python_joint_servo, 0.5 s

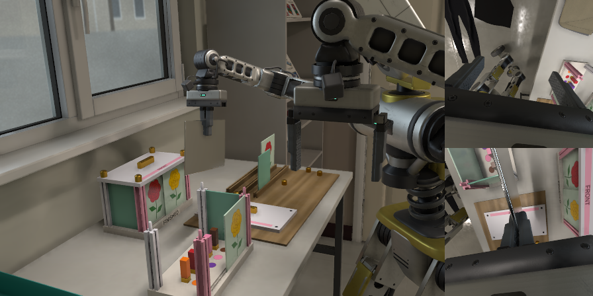R joints 104 72 -83 95 -77 101 -25, 430 -374 318, 10 17 -98, 77 -63 -4, 4. L joints 134 59 -101 99 -63 112 -92, 379 300 413, 0 0 -100, 71 -71 0, 110. Torso joints 398. Base. Camera 686 859 626, -23 -93 -28, -97 25 -4
right.servo_j([1.818, 1.264, -1.447, 1.654, -1.338, 1.762, -0.433])
right.gripper.move(0.004)
left.servo_j([2.332, 1.032, -1.771, 1.733, -1.101, 1.957, -1.600])
left.gripper.move(0.110)
torso.move(0.398)
base.move(0.000, 0.000, 0.000)

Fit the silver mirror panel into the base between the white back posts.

right.servo_j([1.856, 0.843, -1.444, 1.432, -1.382, 1.835, -0.251])
right.gripper.move(0.000)
